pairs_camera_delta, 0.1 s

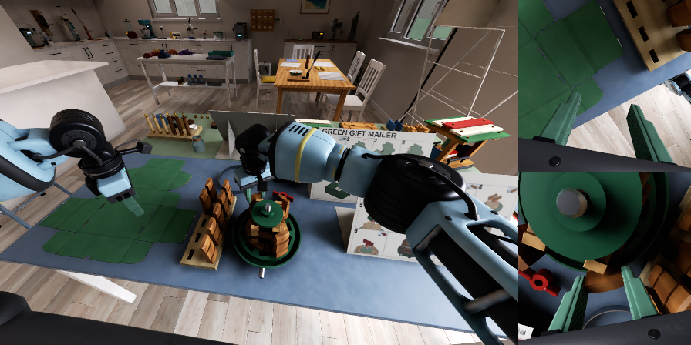R -12 77 569, 1 74 68, -88 32 -34, 39. L -325 82 454, 0 74 68, 63 53 -58, 54. Base. Camera 588, 0 -74 -67

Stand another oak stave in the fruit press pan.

R: position x=+0 y=-1 z=-1 grip=+10 | L: position x=+0 y=+0 z=+0
